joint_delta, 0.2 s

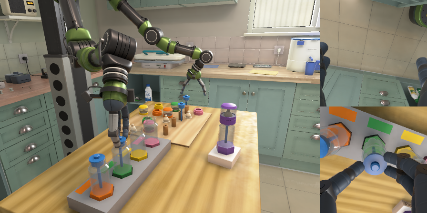R joints 41 27 77 -23 -72 -143, 507 -638 1003, -2 3 -100, -23 97 3, 28, tips 0 -22 145, 12 23 147, -12 23 146. L joints 0 39 36 0 -116 0, 601 220 895, 0 0 -100, -100 0 0, 126, tips 0 75 145, 12 -74 147, -12 -74 147. Torso joints 765. Base. Camera 748 -1087 1262, -26 91 -33, 96 26 -2

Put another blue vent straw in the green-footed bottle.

R500500495499505502485t500508498i500492498m500494499 L500500499500500500500 B500500500
